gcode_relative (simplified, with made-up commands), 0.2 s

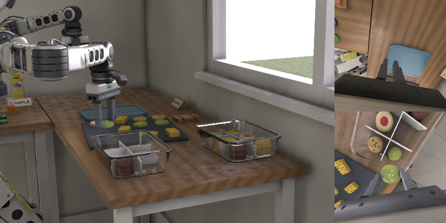R 292 -323 891, 0 0 -100, -86 -52 0, 52. L 420 272 982, 0 0 -100, 99 -15 0, 15. Base. Camera -290 -1747 1268, 48 85 -22, 87 -49 -3

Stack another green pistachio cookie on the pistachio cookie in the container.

T1 G91 G1 X-8.1 Y-26.2 Z-5.2 A0.0 B0.0 C0.0 S51.1
